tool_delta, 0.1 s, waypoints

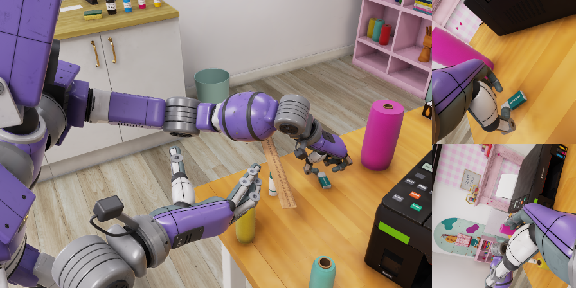R -16 355 455, 15 -14 98, 96 26 -11, 96, tips 15 -12 123, 21 106 124, 4 106 125, -13 107 122. L 246 649 781, -3 98 20, -99 -1 -11, 20, tips 17 -22 106, 17 -71 108, 6 -44 74, -10 -40 66. Camera 674, -2 58 82, 100 4 0

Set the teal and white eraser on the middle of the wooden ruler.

R500500500 L501500508501500500499t500500500i500499500m500500501r500500500
